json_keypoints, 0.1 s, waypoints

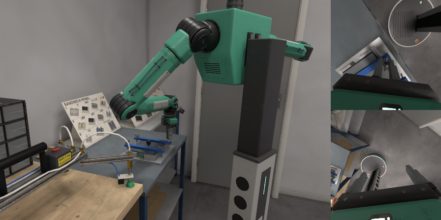R 285 -489 461, -1 0 -100, -35 -94 0, 110. L 335 118 88, -1 0 -100, -96 27 1, 17. Base. Camera -576 971 550, 72 -65 -24, -66 -75 2
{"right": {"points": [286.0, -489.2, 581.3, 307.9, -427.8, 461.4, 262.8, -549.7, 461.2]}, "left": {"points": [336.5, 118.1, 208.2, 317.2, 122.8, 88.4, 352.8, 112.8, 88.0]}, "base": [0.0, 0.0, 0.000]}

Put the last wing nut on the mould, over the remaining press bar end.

{"right": {"points": [286.6, -488.9, 581.5, 308.0, -427.5, 461.5, 262.9, -549.4, 461.4]}, "left": {"points": [336.3, 117.8, 207.9, 325.3, 120.2, 88.0, 344.5, 114.7, 87.8]}, "base": [-0.1, 0.1, 0.000]}
